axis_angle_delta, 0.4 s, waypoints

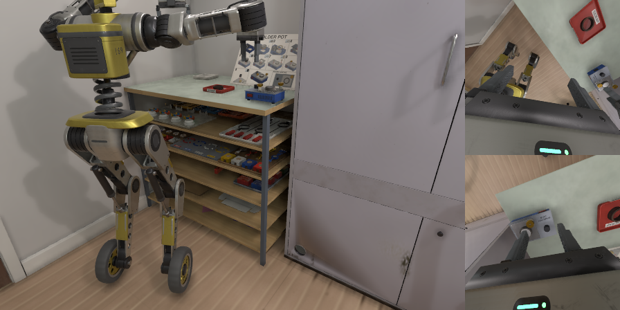R 294 -475 1031, 0 1 -100, 52 86 1, 58. L 320 -142 1166, 0 0 -100, 20 -98 0, 110. Base. Camera -974 -631 1156, 90 17 -41, 18 -98 -3

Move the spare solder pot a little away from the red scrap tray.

done
